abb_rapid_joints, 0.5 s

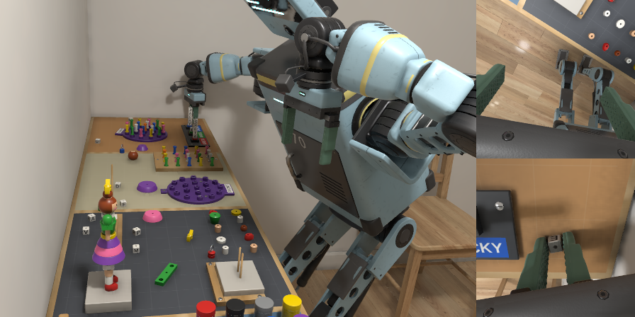R joints 122 126 -104 73 92 -79 -49, 57 -796 15, -1 0 -100, -7 -100 0, 18. L joints 156 61 -88 132 126 -102 76, 321 244 280, 0 0 -100, 0 -100 0, 110. Torso joints 367. Base. Camera 892 926 576, -49 -80 -35, -86 50 8
T_ROB_R: MoveAbsJ [122.0,125.8,-103.6,73.0,92.2,-78.6,-48.9], vmax, fine, tool0;
T_ROB_R: g_MoveTo 18.3;
T_ROB_L: MoveAbsJ [155.7,60.5,-88.1,132.3,125.8,-101.6,76.0], vmax, fine, tool0;
T_ROB_L: g_MoveTo 110.0;
Set_torso [366.6];
Set_base [0.0,0.0,0.0];

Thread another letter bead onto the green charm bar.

T_ROB_R: MoveAbsJ [120.3,126.9,-98.2,75.0,91.7,-82.6,-47.3], vmax, fine, tool0;
T_ROB_R: g_MoveTo 6.9;
T_ROB_L: MoveAbsJ [155.9,60.6,-87.9,132.2,126.1,-101.8,75.9], vmax, fine, tool0;
Set_torso [364.9];
